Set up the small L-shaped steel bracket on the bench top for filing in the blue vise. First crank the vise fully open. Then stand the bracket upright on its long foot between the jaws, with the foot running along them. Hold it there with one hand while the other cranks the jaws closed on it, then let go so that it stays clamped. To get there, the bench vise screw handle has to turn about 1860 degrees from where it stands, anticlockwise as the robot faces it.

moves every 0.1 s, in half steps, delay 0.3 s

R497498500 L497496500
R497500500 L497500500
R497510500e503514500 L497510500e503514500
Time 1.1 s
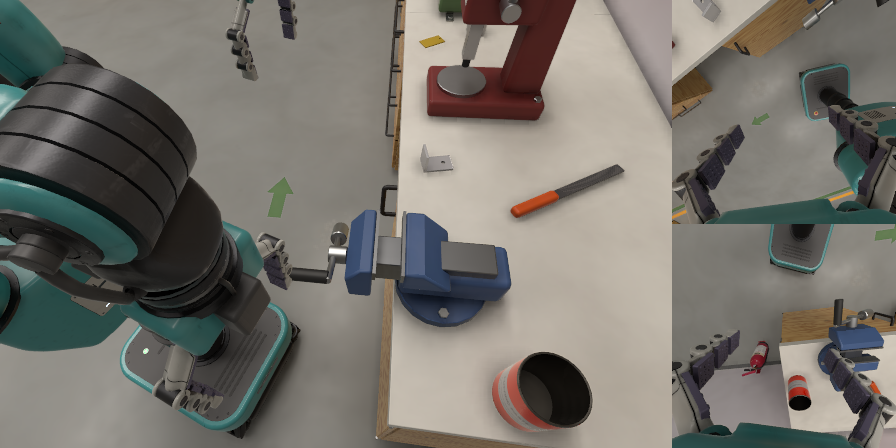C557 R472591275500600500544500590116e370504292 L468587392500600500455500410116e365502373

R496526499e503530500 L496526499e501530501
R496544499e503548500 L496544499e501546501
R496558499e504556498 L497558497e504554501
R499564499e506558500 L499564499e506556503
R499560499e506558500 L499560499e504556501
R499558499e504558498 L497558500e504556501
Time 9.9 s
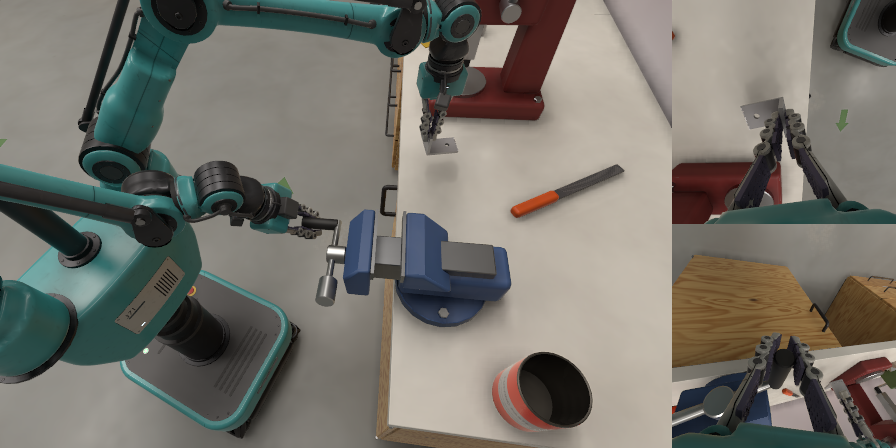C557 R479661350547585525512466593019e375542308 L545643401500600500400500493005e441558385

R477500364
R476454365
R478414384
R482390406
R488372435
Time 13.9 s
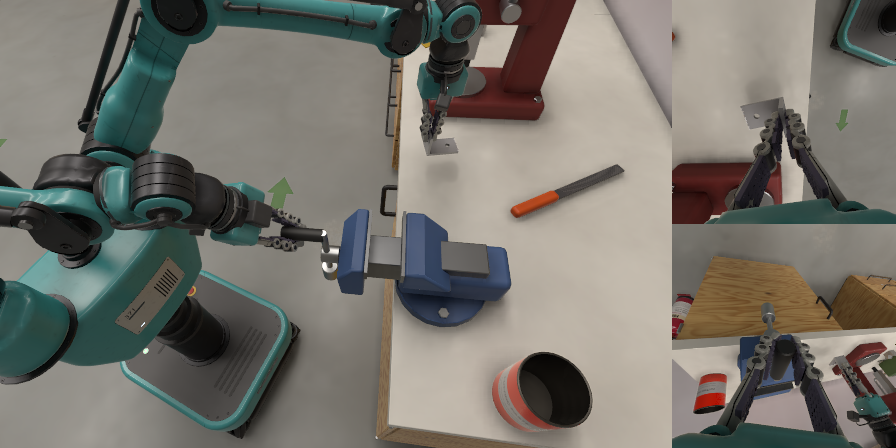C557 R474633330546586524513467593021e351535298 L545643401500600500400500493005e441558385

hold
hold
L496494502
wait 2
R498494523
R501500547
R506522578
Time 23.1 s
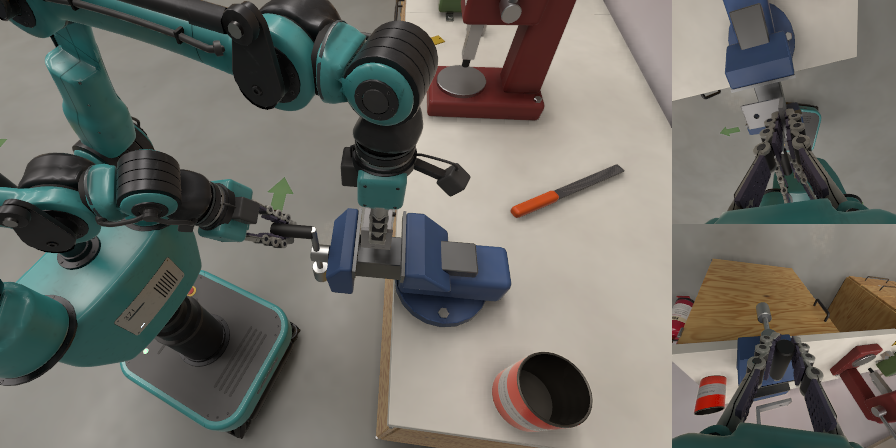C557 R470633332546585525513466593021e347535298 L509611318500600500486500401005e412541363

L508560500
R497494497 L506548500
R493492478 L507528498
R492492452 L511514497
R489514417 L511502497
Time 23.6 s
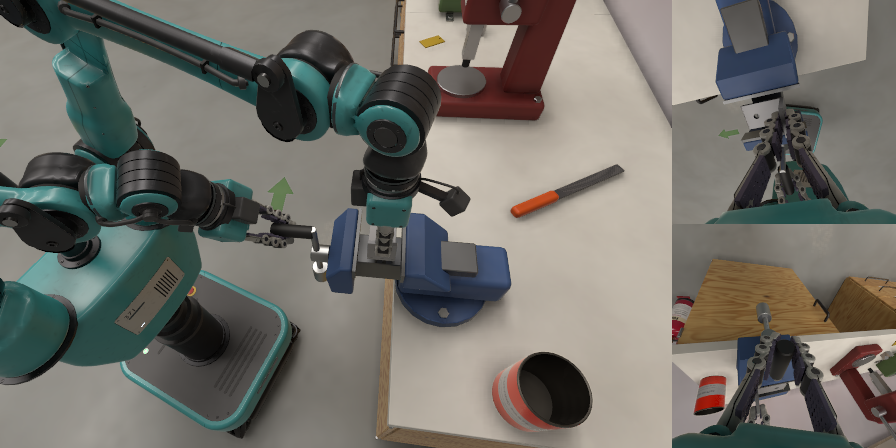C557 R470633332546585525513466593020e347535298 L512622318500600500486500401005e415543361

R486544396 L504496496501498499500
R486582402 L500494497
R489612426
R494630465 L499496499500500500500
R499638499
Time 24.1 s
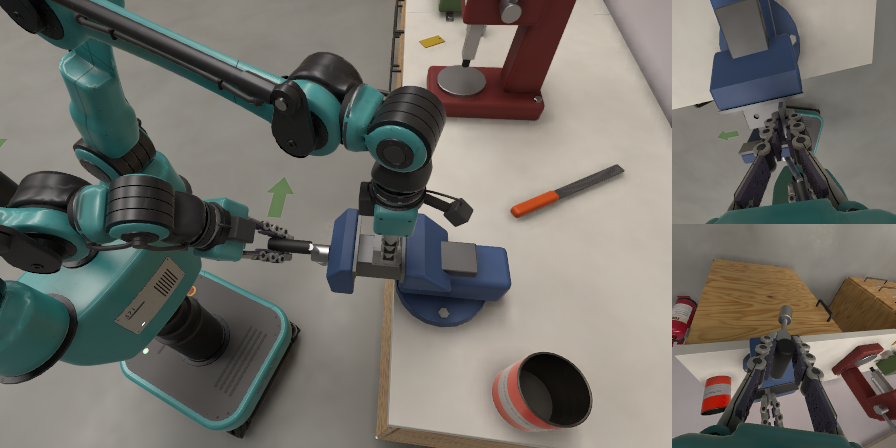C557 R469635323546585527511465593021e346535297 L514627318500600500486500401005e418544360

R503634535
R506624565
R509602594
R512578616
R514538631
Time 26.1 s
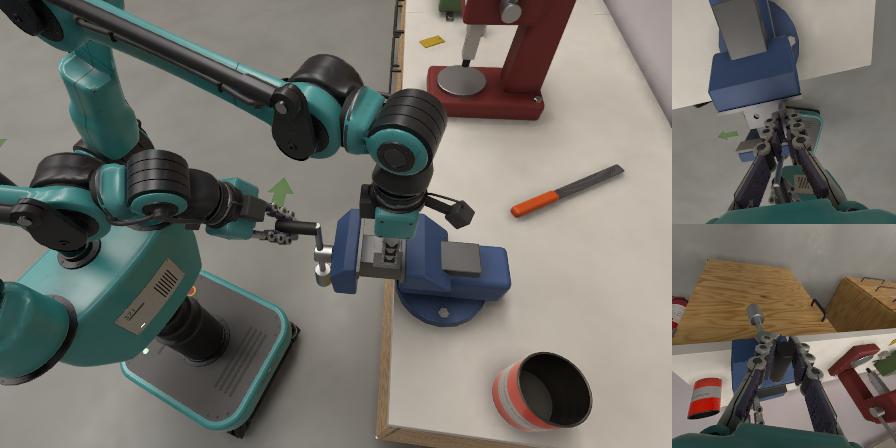C557 R471634332545585527512465593020e349535298 L515627317500600500487500401005e418544360

R494634471
R499636504
R504630541
R507618570
R511596601
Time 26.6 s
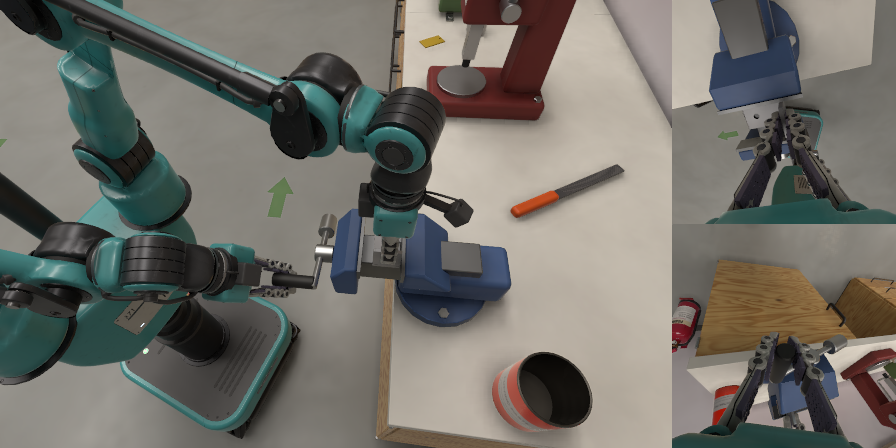C557 R469650314547584526512465593020e358536297 L514627317500600500487500401005e418544360

R512570621
R514526634
R516482635
R513430617
R509390589
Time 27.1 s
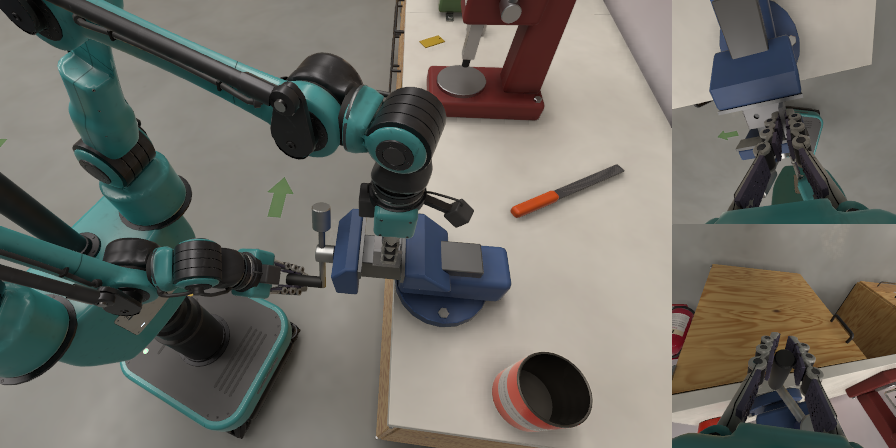C557 R471673328547585525512466593019e383544303 L514627317500600500487500401005e418544360

R504364549
R499352510
R494352473
R491360444
R488376414 L497496497
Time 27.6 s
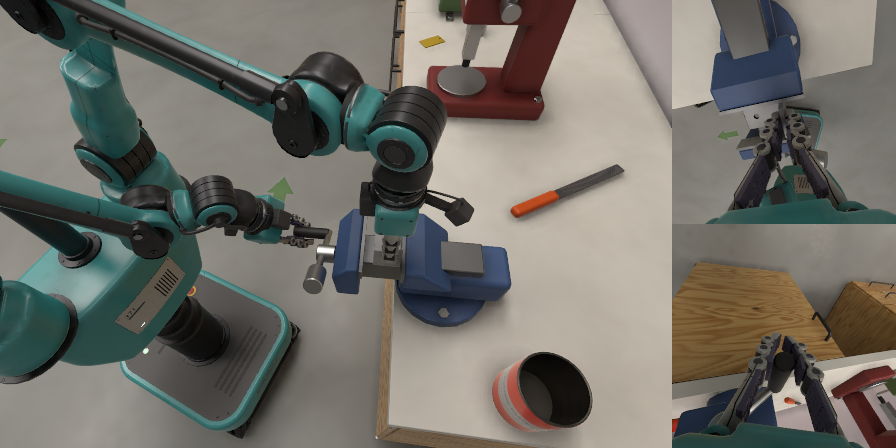C557 R475662350545586525512466593019e375542309 L515627318500600500487500401005e418544360

R486396390
R483432372
R483466364
R482514368 L496494502
R484560380
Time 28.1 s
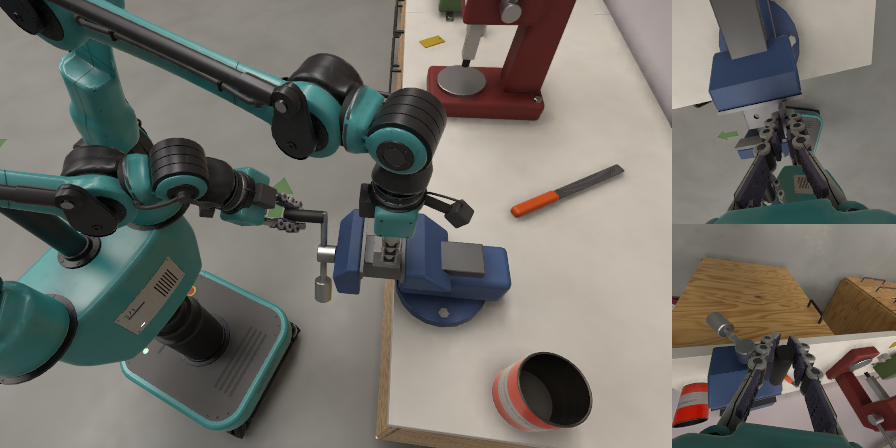C557 R473637340545585526512465593020e354536300 L514627317500600500487500401005e418544360

R488602409
R493626439 L498496496
R498636482
R501632517
R504608541
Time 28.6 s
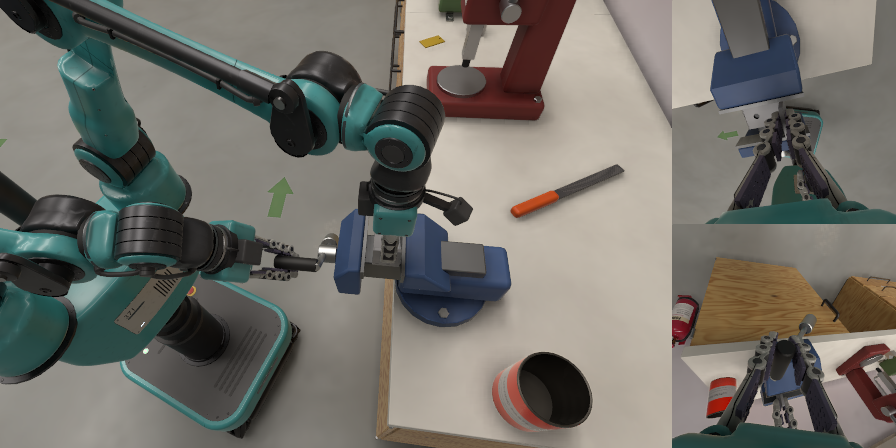C557 R471641317546584527511464593021e352535297 L514627318500600500487500401005e418544360

R504578549
R501544538
hold
hold
R497496506
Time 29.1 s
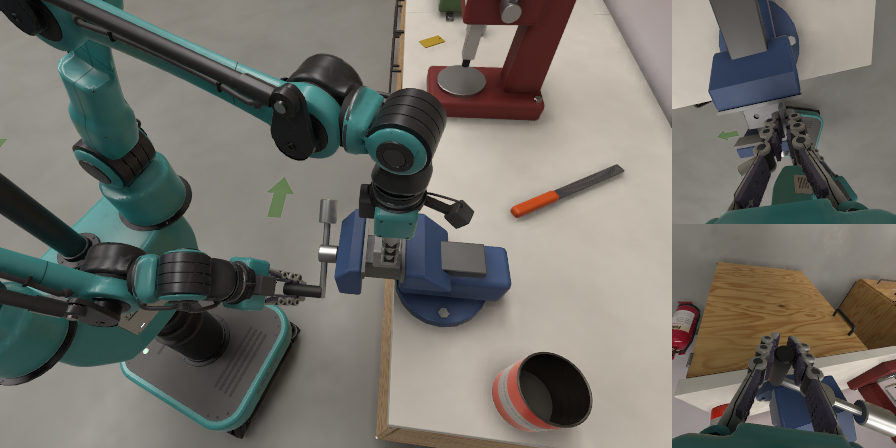C557 R471665318547585525513465593020e374541298 L514627317500600501487501401005e418544360

hold
hold
hold
hold
L497496497
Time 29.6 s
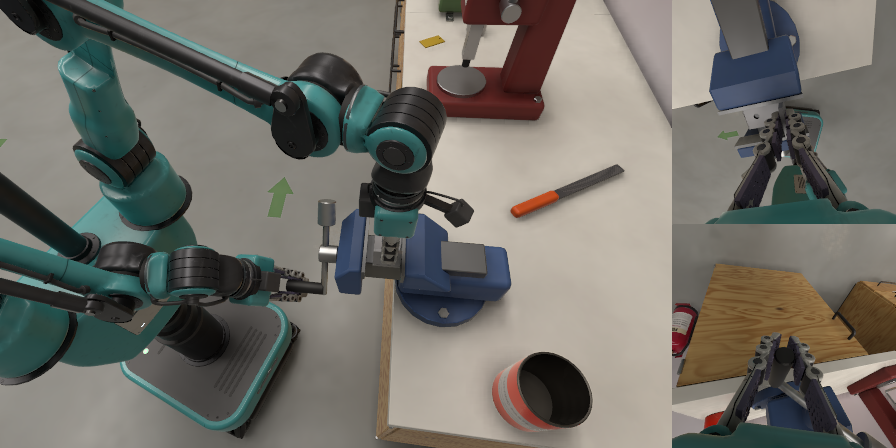C557 R472668320546585525512466593019e377542299 L514627317500600500487500401005e418544360

hold
hold
hold
hold
R498512517 L497498500
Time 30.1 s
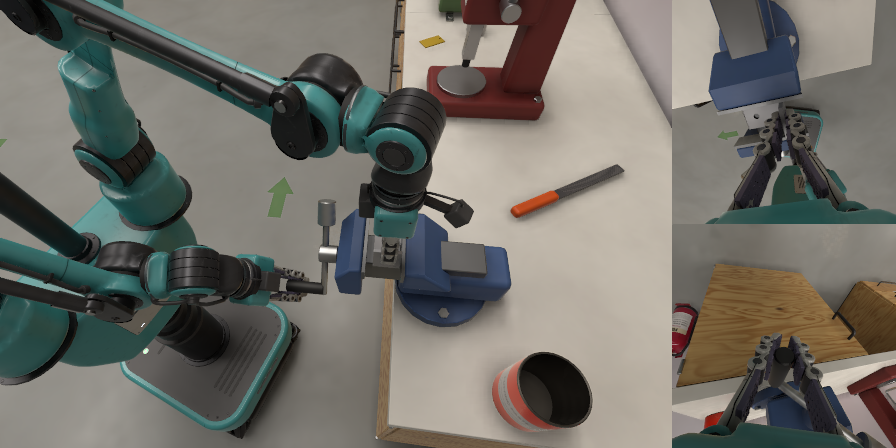C557 R472668320546585525512466593019e377542299 L514627317500600500487500401005e418544360

R502528537 L497500500
R507542573
R511540601 L499500501
R514512625 L501500501
R515472629 L504500501
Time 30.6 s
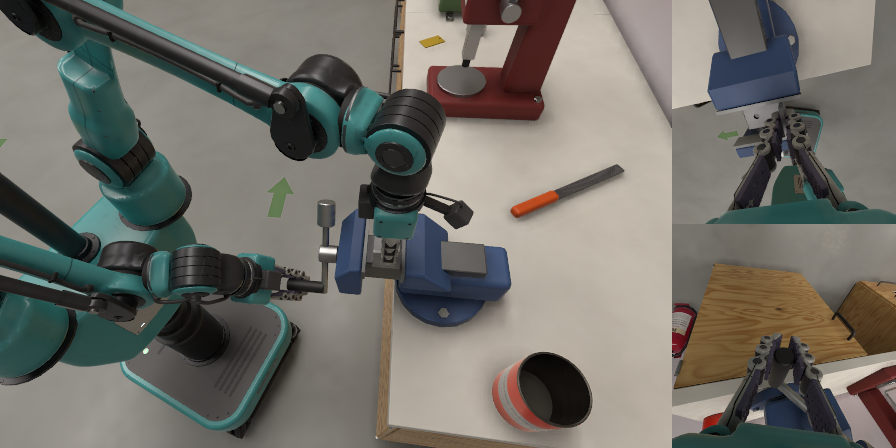C557 R472670322546585526512465593019e379543300 L514627317500600500487500401005e418544360

R513424611
R510384582
R504364541
R499354504 L501500499
R496358469
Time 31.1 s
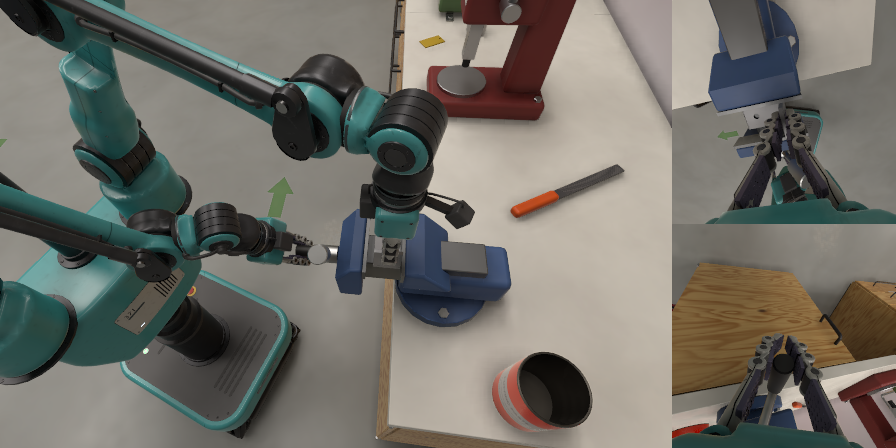C557 R475671344546585525512466593019e383545309 L515627317500600500487500401005e418544360

R493364439
R490382410
R487402389
R485438373
R484472365
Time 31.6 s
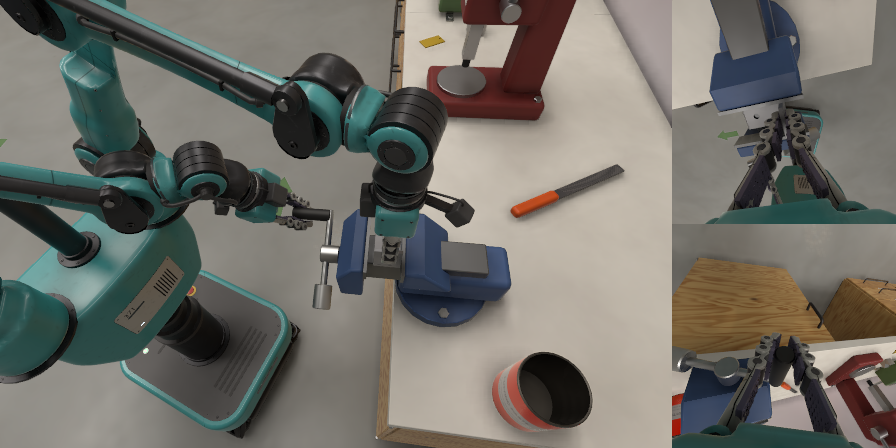C557 R476644348545585526512466593019e363537303 L515627317500600500487500401005e419544360

R485520371
R485564382
R488602411 L501500499
R493626445
R498634485
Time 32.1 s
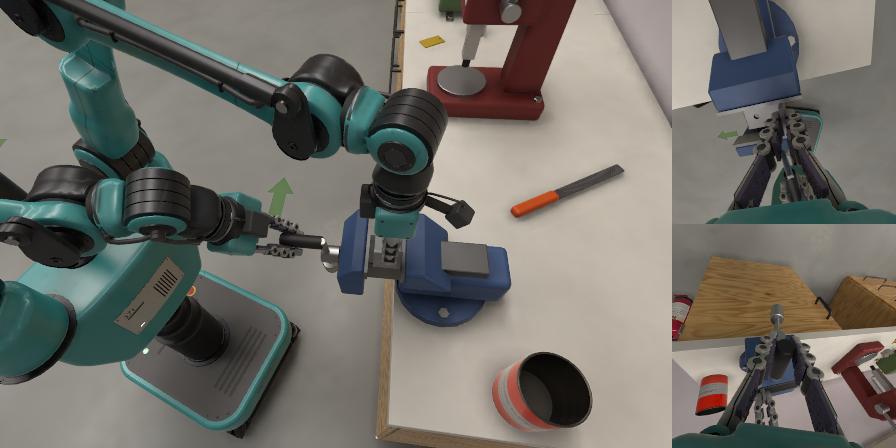C557 R473634325546585527511464593021e351535297 L515627317500600500487500401005e419544360

R502630518
R504606541
R504578549
R502544540
hold
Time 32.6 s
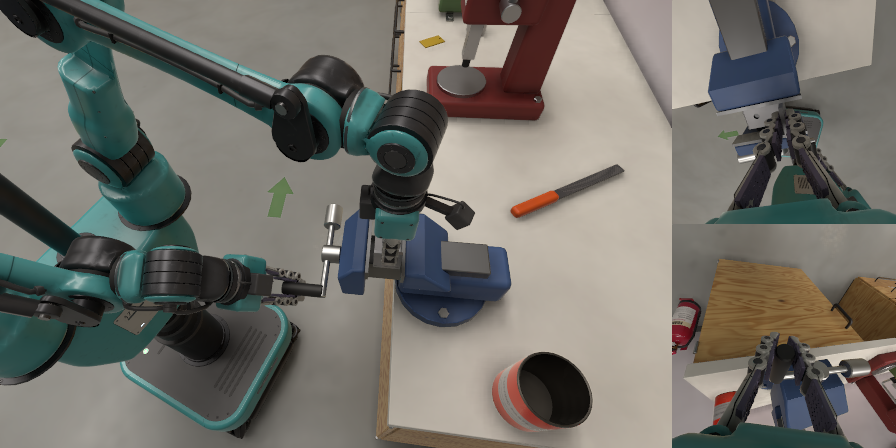C557 R472657314547584526512465593020e367538297 L514627317500600501487501401005e419544360

R499504513
L501500501
hold
hold
R500510518 L499500501
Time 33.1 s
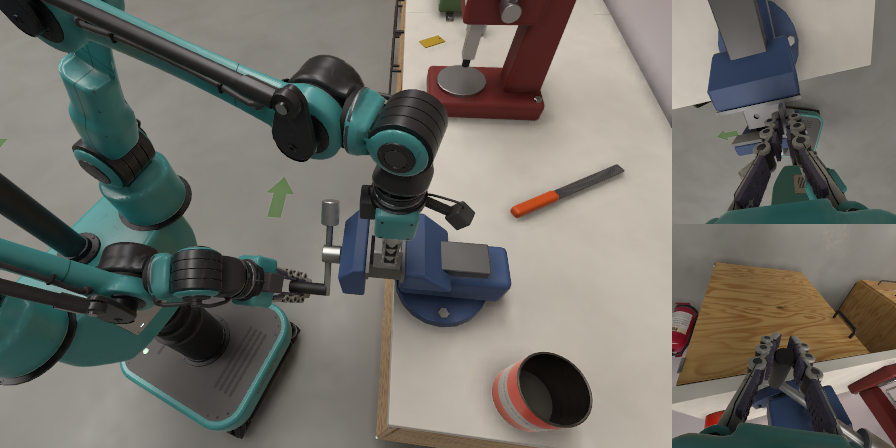C557 R473668320546585525512465593019e378542299 L514627317500600501487501401005e419544360

R502526537 L495500503
R507540570
R511540599
R515514621
R515480627
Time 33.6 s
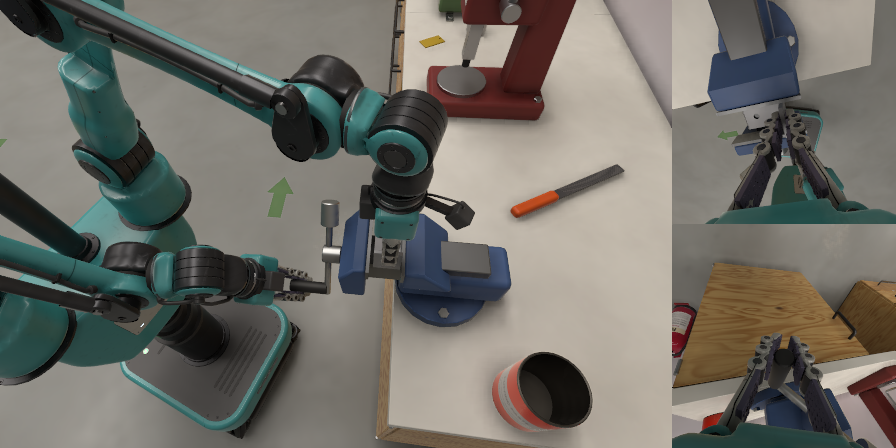C557 R474670322546585526512465593019e380543300 L514627317500600500487501401005e418544360

R514434613
R510396587
R504372549
R499360516
R496360480
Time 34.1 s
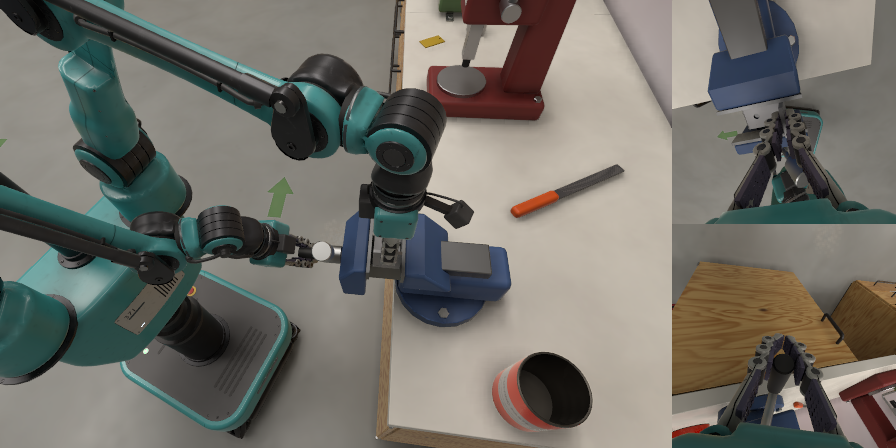C557 R477672343546585525512466593018e384546309 L514627317500600500487500401005e418544360

R493364451
R490378424 L497500497
R488396403
R485424385
R483452372
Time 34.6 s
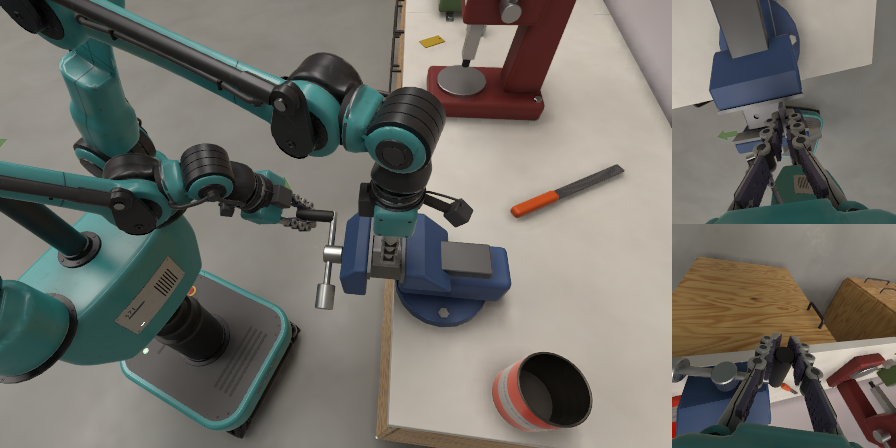C557 R478646349545586525512466593019e366538304 L514627317500600500487500401005e418544360

R485494371 L497500500
R485534376
R487576394
R489606423
R494622459
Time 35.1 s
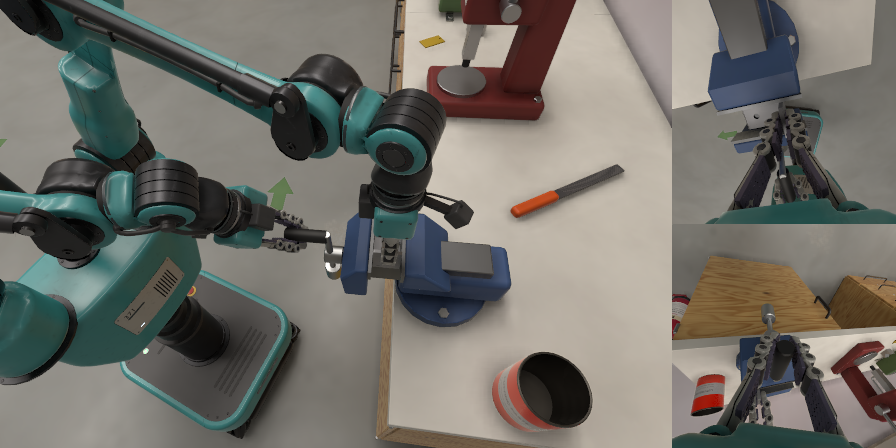C557 R475633327545585527512465593021e352535298 L514627317500600500487500401005e418544360

R498626490 L496500499
R501614520
R503596538
R504570544
R502548542
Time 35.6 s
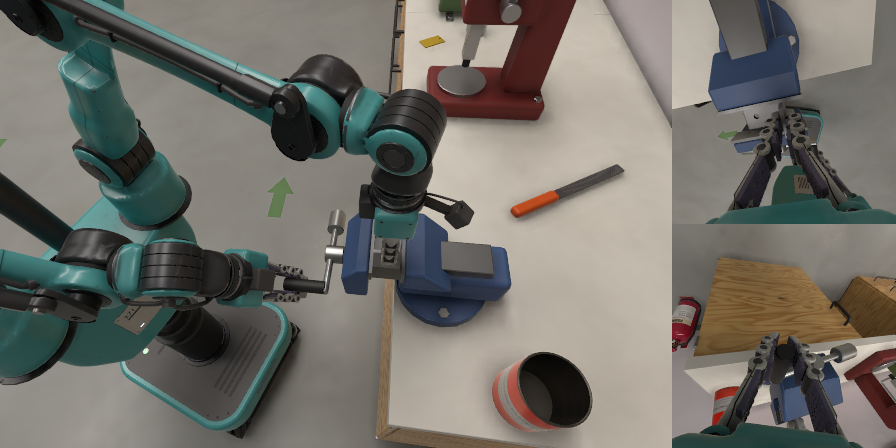C557 R474653313547584526512465593020e364537297 L514627317500600501487501401005e418544360

R500526530 L494500500
hold
hold
hold
hold
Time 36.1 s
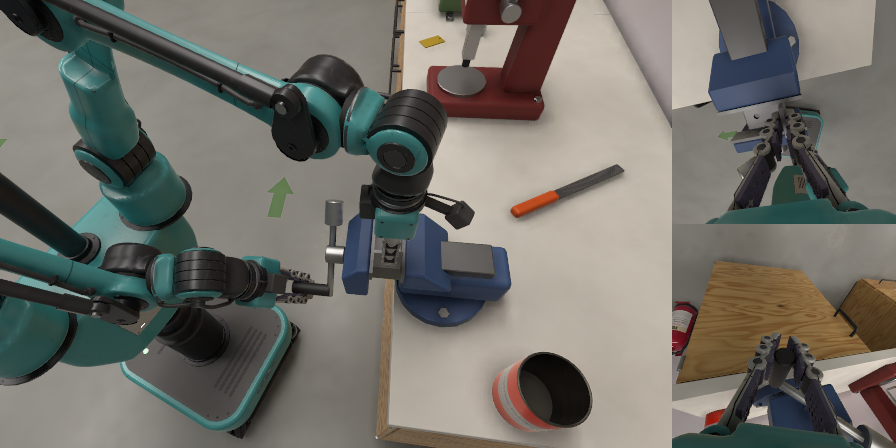C557 R475668320546585525513465593019e379543299 L515627317500600501487501401005e418544360

R497496506500500500505 L494502500499500499528
hold
hold
hold
L499496501
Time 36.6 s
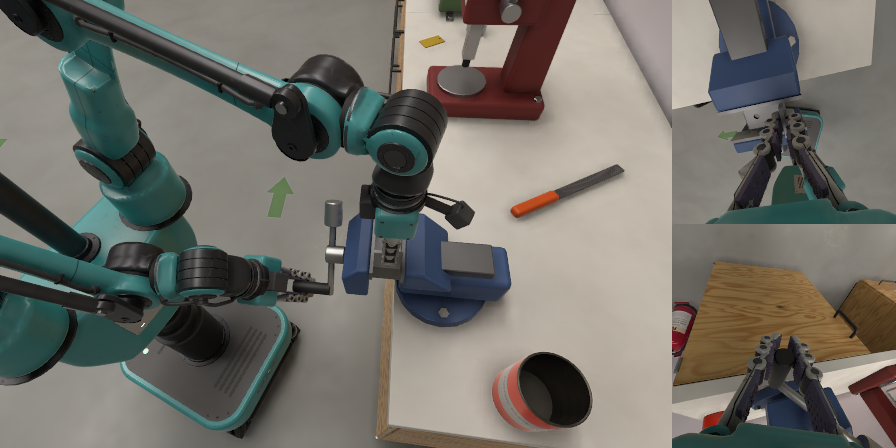C557 R475669320546585525512466593019e380543299 L515627317500600501487501401005e418544360

hold
R498498509
R498502514 L499494501
R500506518 L499484501
R498510523 L499466501
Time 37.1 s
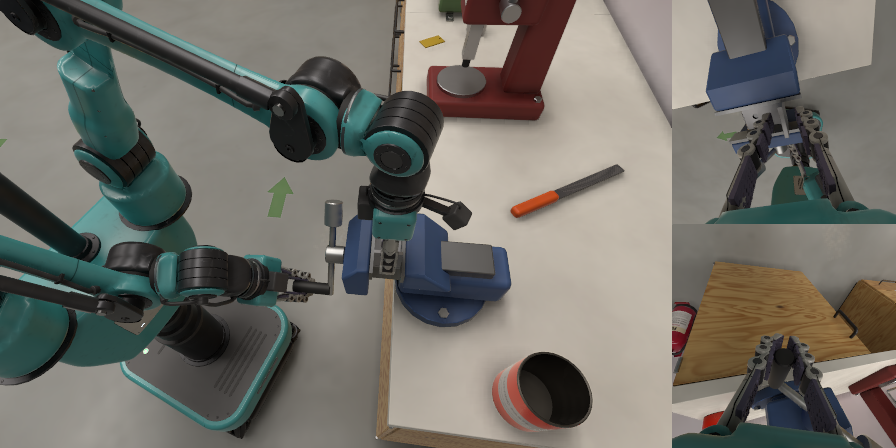C557 R475669320546585525512466593018e380543299 L514628317501600500487500401034e418544360

R498510523 L499440501500500500515
L500414503
L500396503500500500540
L499388504500500500540
L499394504500500500540
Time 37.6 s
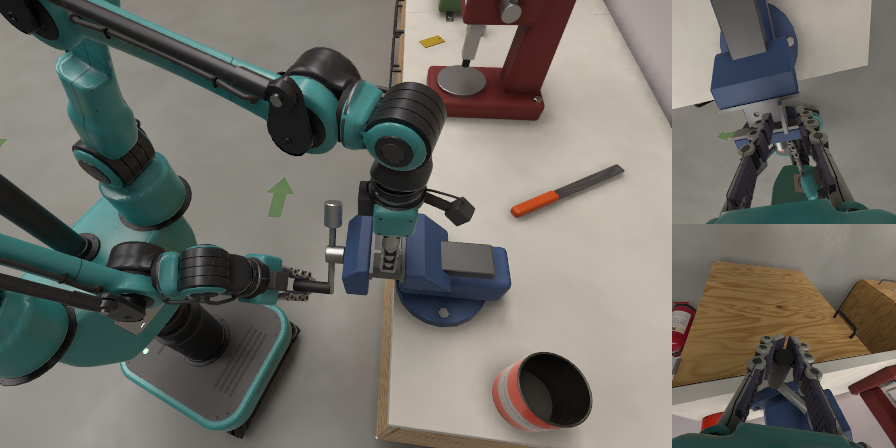C557 R475670321547585525513465593018e381543300 L514623316501600500487500401035e417543360

R499502516 L499412504500500500531
L499438504
L499464504
hold
hold
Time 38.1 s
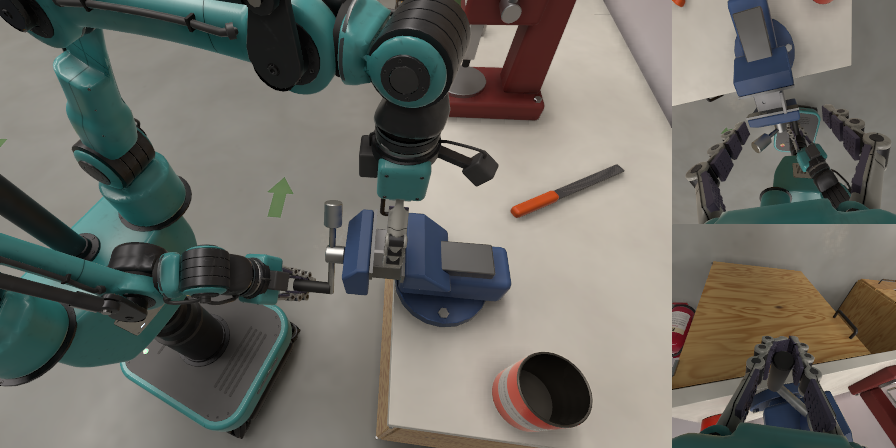C557 R475670322547585526513465593017e382544300 L514603316500600501487501401111e416543361

hold
hold
R498498514
L499496504
L499498507
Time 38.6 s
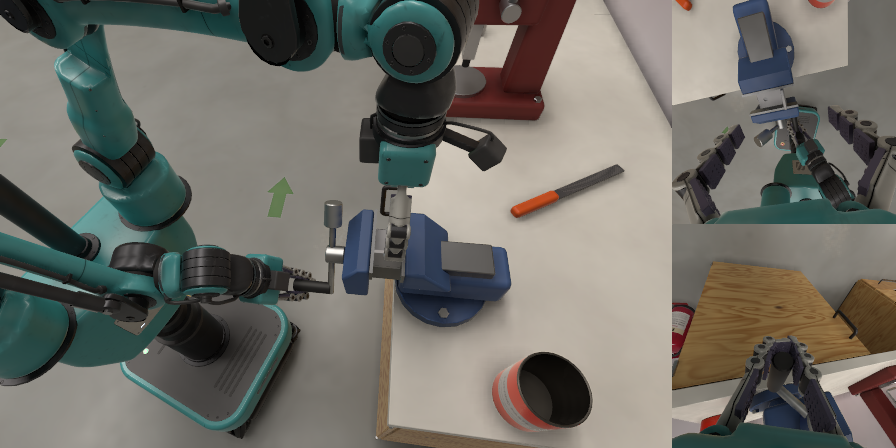C557 R475671322546585526513465593017e382544300 L515599316500600501487501401115e417543361

hold
hold
L499496504
hold
hold
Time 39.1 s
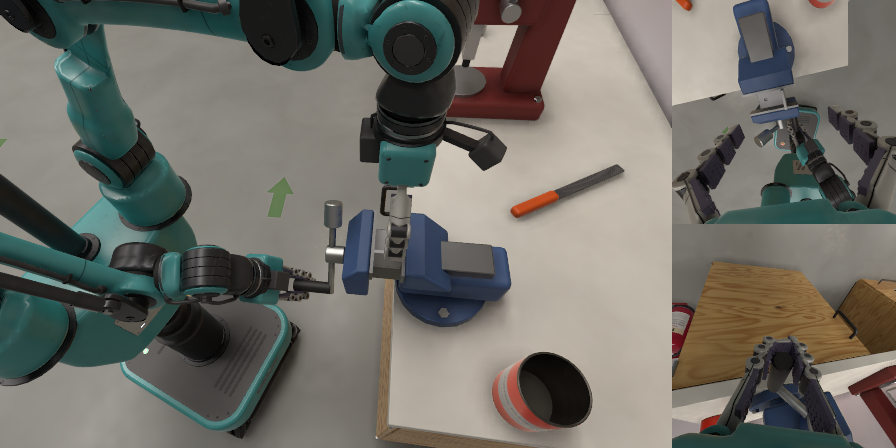C557 R475671322546585526513465593016e382544300 L515599317500600501487501401115e417543361

R498498514499498501540
R498498514499498501540
R498498511497498500540
R499498501499500499525
hold
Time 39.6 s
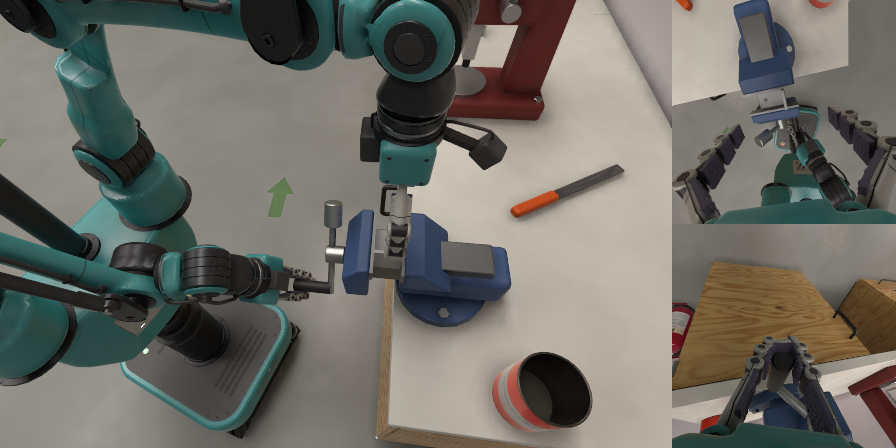C557 R475671322546585526512465593018e382544300 L515599317500600501487501401115e417543361

R497498497 L497498497
R497496497
R497496495
R492486490500500500511 L497496500
R485472487
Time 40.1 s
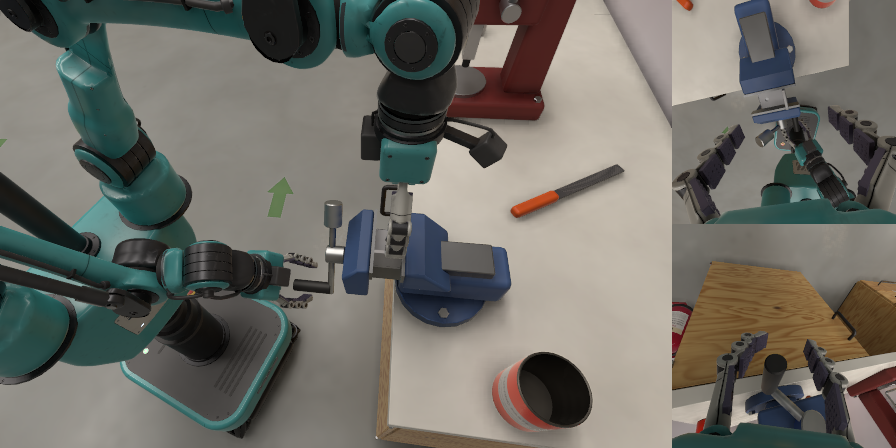C557 R475671324546585526512466593063e382544301 L515599317500600500487500401115e417543361

R472450480500500500522
R459428477
R450412471500500500529
R447404469
R452410470
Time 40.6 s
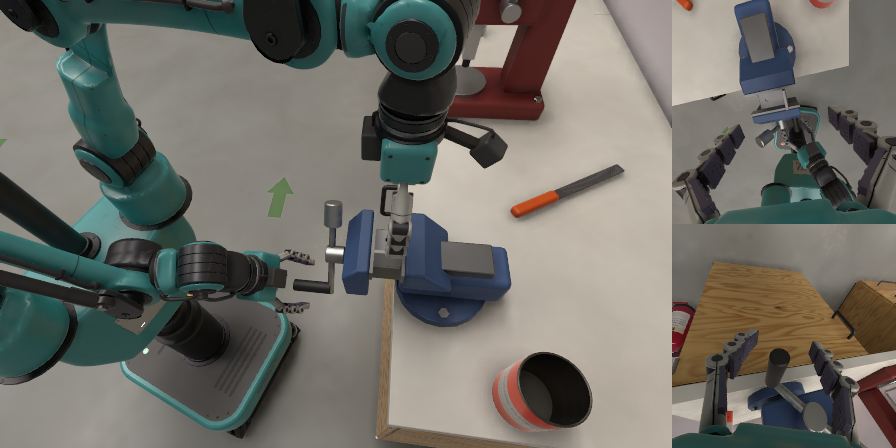C557 R474668322546585525512466593086e378542300 L515599317500600500487500401115e417543361

R459424474
R471446482
hold
hold
R497494500
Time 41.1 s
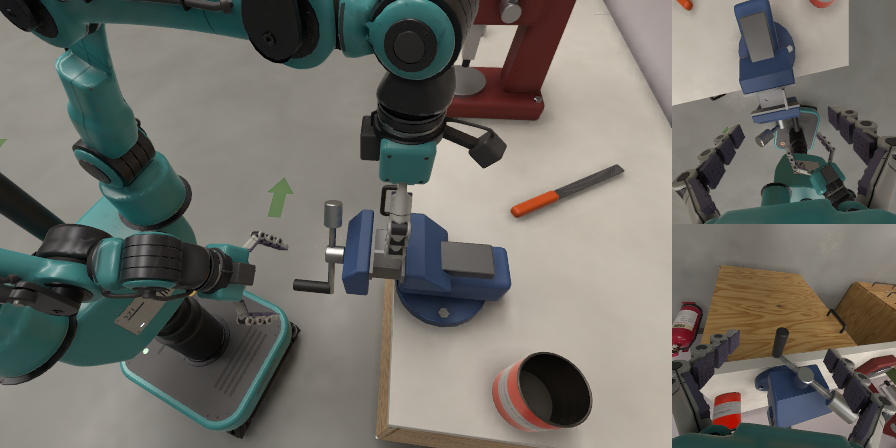C557 R464651316546585525512466593116e355536297 L515599317500600500487500401115e417543361

hold
R497496500
hold
hold
hold
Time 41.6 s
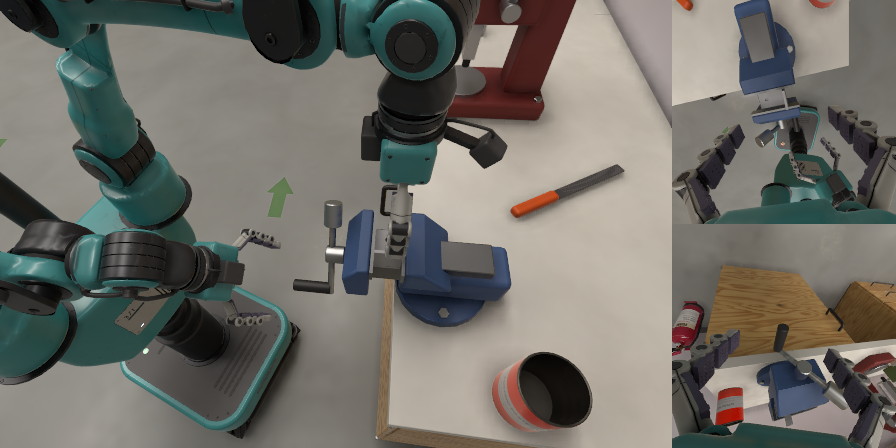C557 R463647315546585525512466593116e349535297 L515599317500600500487500401115e417543361

hold
hold
hold
hold
hold
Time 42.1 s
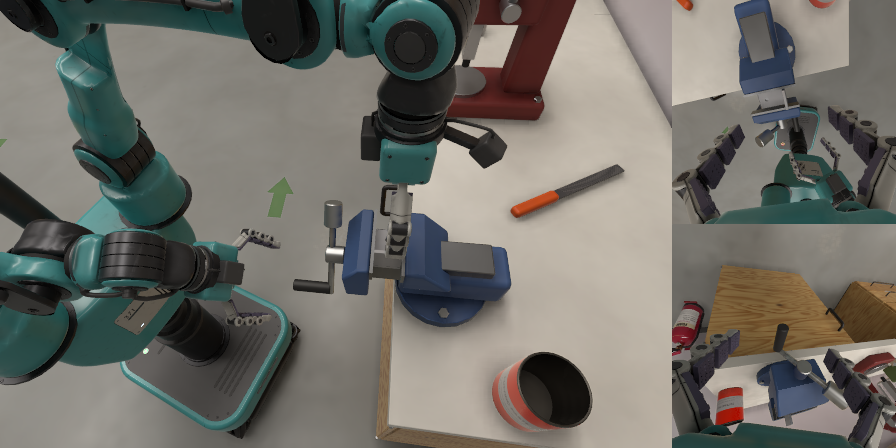C557 R462647315546585525512466593116e349535297 L515599317500600500487501401115e417543361

hold
hold
hold
hold
hold
